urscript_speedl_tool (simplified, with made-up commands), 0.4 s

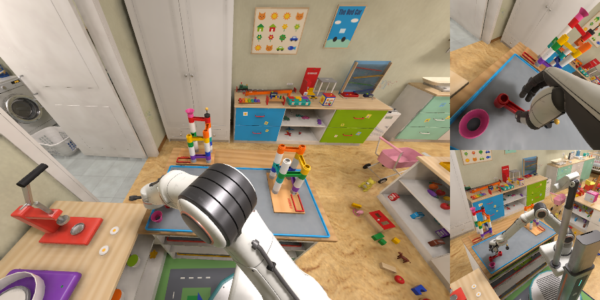R -272 763 443, 1 100 0, 3 0 100, 37, tips 22 37 177, 34 95 178, 9 96 178, -14 57 93, -30 56 85. Base. Camera 1633, 0 68 74, 100 0 0

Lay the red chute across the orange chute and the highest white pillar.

speedl(in_tool([-0.004, -0.002, 0.064, 0.00, 0.00, 0.00]), a=5)
rq_move(187)
set_thumb([0.000, 0.000, 0.000])
set_index([0.000, 0.000, 0.000])
set_middle([0.000, 0.000, 0.000])
set_ring([0.000, 0.000, 0.000])
set_little([0.000, 0.000, 0.000])
set_base([0.000, 0.000, 0.000])
